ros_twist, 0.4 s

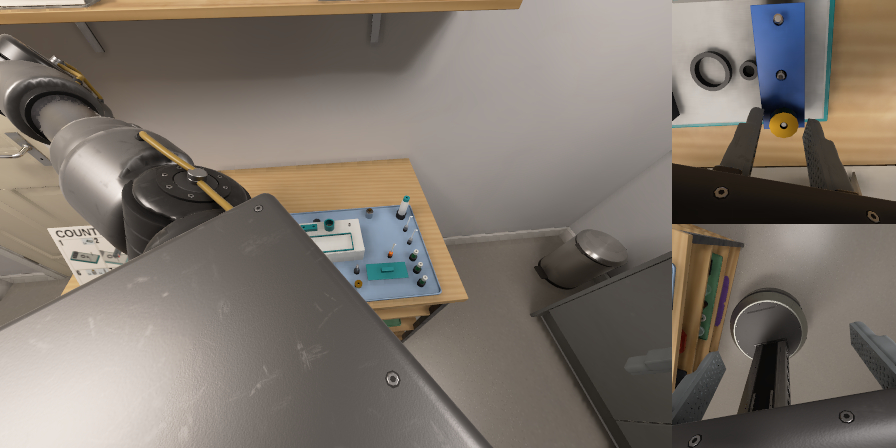R 408 -206 393, 0 0 -100, 0 -100 0, 110. L 46 725 71, 0 0 -100, 67 -74 0, 36. Base. Head 52 54. Camera 96 58 734, 37 46 -81, 78 -62 0

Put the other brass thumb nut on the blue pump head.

right_twist: {linear: {x: 0.000, y: 0.000, z: 0.000}, angular: {x: 0.00, y: 0.00, z: 0.00}}
right_gripper: {position: 0.110}
left_twist: {linear: {x: 0.100, y: -0.105, z: 0.065}, angular: {x: 0.00, y: 0.00, z: 0.30}}
left_gripper: {position: 0.036}
cmd_vel: {linear: {x: 0.000, y: 0.000}, angular: {z: 0.000}}
head: {pan: 0.00, tilt: 0.00}
